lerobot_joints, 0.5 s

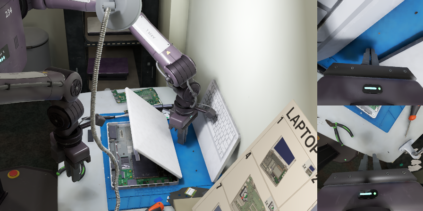R joints 117 43 -128 127 -63 4 113, 369 -180 119, 0 0 -100, 82 -58 0, 14. L joints 89 10 -127 50 -59 22 116, 613 152 15, 0 0 -100, -35 -94 0, 3. Torso joints 554. Base. Camera 718 -893 916, -14 79 -59, 98 21 4
{"right_j1.pos": 116.8, "right_j2.pos": 43.1, "right_j3.pos": -128.5, "right_j4.pos": 126.7, "right_j5.pos": -63.3, "right_j6.pos": 4.4, "right_j7.pos": 113.4, "right_grip.pos": 13, "left_j1.pos": 89.0, "left_j2.pos": 9.9, "left_j3.pos": -127.3, "left_j4.pos": 49.7, "left_j5.pos": -58.9, "left_j6.pos": 22.2, "left_j7.pos": 116.3, "left_grip.pos": 3, "t1.pos": 554.4, "forward.pos": 0.0, "left.pos": 0.0, "turn_left.pos": 0.0}

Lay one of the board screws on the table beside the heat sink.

{"right_j1.pos": 116.8, "right_j2.pos": 43.1, "right_j3.pos": -128.5, "right_j4.pos": 126.7, "right_j5.pos": -63.3, "right_j6.pos": 4.4, "right_j7.pos": 113.4, "right_grip.pos": 13, "left_j1.pos": 93.2, "left_j2.pos": 12.3, "left_j3.pos": -125.2, "left_j4.pos": 54.6, "left_j5.pos": -62.3, "left_j6.pos": 21.6, "left_j7.pos": 116.6, "left_grip.pos": 5, "t1.pos": 554.4, "forward.pos": 0.2, "left.pos": 0.1, "turn_left.pos": 0.0}
